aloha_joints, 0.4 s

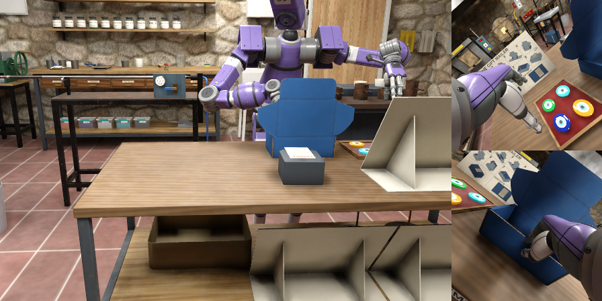R joints 61 40 -61 129 2 -75 61, 481 -57 55, 30 9 -95, 93 19 31, 0, tips 15 39 123, 20 52 126, 4 50 124, -13 47 121. L joints 66 78 -28 122 64 -62 31, 512 307 204, 17 -3 -99, -97 17 -17, 96, tips 15 12 123, 24 -105 125, 6 -106 125, -10 -40 68. Torso joints 399. Base. Camera 1886 -407 416, -96 6 -29, 6 100 1
[1.159, 1.356, -0.497, 2.121, 1.115, -1.083, 0.541, 1.00, 0.015, 0.012, 0.123, 0.024, -0.105, 0.125, 0.006, -0.106, 0.125, -0.010, -0.040, 0.068, 1.073, 0.692, -1.057, 2.255, 0.042, -1.309, 1.072, 0.00, 0.015, 0.039, 0.123, 0.020, 0.052, 0.126, 0.004, 0.050, 0.124, -0.013, 0.047, 0.121, 0.399, 0.000, 0.000, 0.000]

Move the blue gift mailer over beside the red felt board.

[1.174, 1.262, -0.545, 1.989, 1.194, -1.051, 0.259, 0.83, 0.015, -0.001, 0.124, 0.024, -0.092, 0.125, 0.006, -0.094, 0.125, -0.010, -0.041, 0.066, 1.070, 0.691, -1.060, 2.248, 0.038, -1.304, 1.073, 0.00, 0.015, 0.039, 0.123, 0.020, 0.052, 0.126, 0.004, 0.050, 0.124, -0.013, 0.047, 0.122, 0.399, 0.000, 0.000, 0.000]
